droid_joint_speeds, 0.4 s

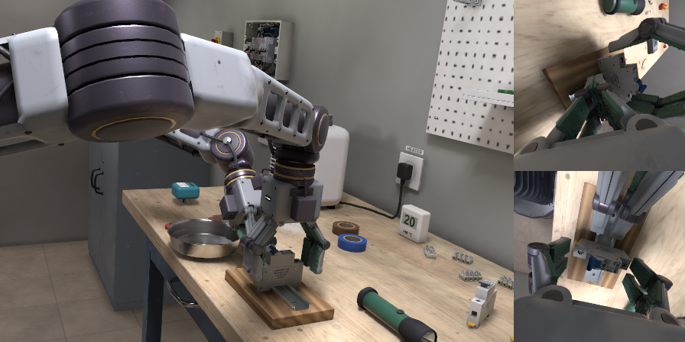R joints 114 33 -121 81 -66 77 -50, 650 -193 62, -1 0 -100, 100 0 -1, 96. L joints 95 17 -106 72 -43 45 -147, 648 -134 45, 0 -72 -69, -1 -69 72, 0. Torso joints 286. Camera 230 -880 402, 45 86 -22, 89 -44 9

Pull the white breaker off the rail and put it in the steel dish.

[0.00, 0.00, 0.00, -0.01, 0.00, 0.00, -0.01, 0.14, 0.00, 0.00, 0.00, 0.00, 0.00, 0.00, 0.00, 1.00, 0.000]
